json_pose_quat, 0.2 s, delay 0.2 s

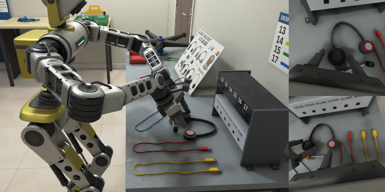R 530 -172 94, 55 15 -82, 27 -96 0, 30. L 555 -16 29, 53 -22 -82, -37 -93 1, 76. Base. Camera 434 -986 616, -5 89 -46, 100 7 1
{"right": {"position": [0.530, -0.172, 0.094], "rotation": [0.040, -0.946, -0.128, -0.294], "gripper": 0.030}, "left": {"position": [0.555, -0.016, 0.029], "rotation": [0.060, 0.936, -0.180, 0.295], "gripper": 0.076}, "base": [0.000, 0.000, 0.000]}

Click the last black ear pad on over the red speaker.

{"right": {"position": [0.526, -0.218, 0.130]}, "left": {"position": [0.548, 0.020, 0.064], "rotation": [0.049, 0.942, -0.146, 0.297]}}
